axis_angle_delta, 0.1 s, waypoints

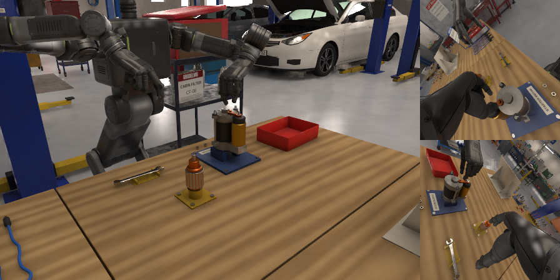R 403 -246 1081, 0 0 -100, 86 50 0, 94, tips 15 -8 124, 24 101 126, 7 102 125, -10 40 66, -21 39 59. L 491 40 1029, -1 0 -100, 12 99 0, 10, tips 15 -29 124, 15 -65 125, 7 -43 74, -10 -40 66, -21 -39 60. Base. Camera 1147 -740 1312, -64 66 -39, 72 69 -2

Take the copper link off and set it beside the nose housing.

right position: -0.1 0.0 0.0; rotation: 0.12 -0.02 -0.99 0.5; gripper: 9.5; thumb: 0.0 0.0 0.0; index: 0.0 0.0 0.0; middle: 0.0 0.0 0.0; ring: 0.0 0.0 0.0; little: 0.0 0.0 0.0
left position: 1.9 0.1 -3.8; rotation: 0.14 -0.53 -0.84 1.2; gripper: 1.1; thumb: 0.0 -0.1 0.0; index: 0.0 0.0 0.0; middle: 0.0 0.0 0.0; ring: 0.0 0.0 -0.1; little: 0.0 0.0 0.0
base: 0.1 0.0 0.0
